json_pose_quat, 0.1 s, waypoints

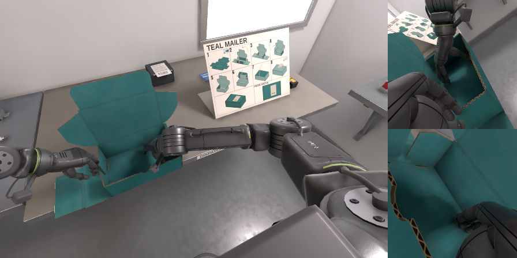R 490 -45 13, 3 2 -100, 89 46 4, 81, tips 13 -11 102, 18 89 104, 4 90 105, -11 90 103, -23 88 86. L 461 143 95, 1 -6 -100, -28 96 -6, 7, tips 13 -29 104, 18 -49 106, 3 -49 105, -10 -50 102, -23 -52 92. Base. Camera 121 -32 567, 60 -27 -75, -41 -91 0
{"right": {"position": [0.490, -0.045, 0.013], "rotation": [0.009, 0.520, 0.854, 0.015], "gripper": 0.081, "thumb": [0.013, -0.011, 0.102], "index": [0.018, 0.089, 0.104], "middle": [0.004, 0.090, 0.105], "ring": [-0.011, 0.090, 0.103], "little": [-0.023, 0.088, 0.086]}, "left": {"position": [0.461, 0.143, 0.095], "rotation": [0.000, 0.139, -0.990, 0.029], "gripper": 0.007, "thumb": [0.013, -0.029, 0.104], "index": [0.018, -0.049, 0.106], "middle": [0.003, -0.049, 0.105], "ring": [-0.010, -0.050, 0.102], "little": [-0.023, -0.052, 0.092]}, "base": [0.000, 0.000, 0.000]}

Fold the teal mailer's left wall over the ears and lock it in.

{"right": {"position": [0.489, -0.046, 0.003], "rotation": [0.005, 0.522, 0.853, 0.009], "gripper": 0.073, "thumb": [0.017, -0.006, 0.103], "index": [0.018, 0.089, 0.105], "middle": [0.002, 0.082, 0.108], "little": [-0.023, 0.087, 0.086]}, "left": {"position": [0.453, 0.215, 0.097], "rotation": [0.002, 0.139, -0.990, 0.029], "gripper": 0.014, "thumb": [0.013, -0.025, 0.104], "index": [0.018, -0.053, 0.105], "middle": [0.003, -0.054, 0.105], "ring": [-0.010, -0.054, 0.102], "little": [-0.023, -0.055, 0.092]}}
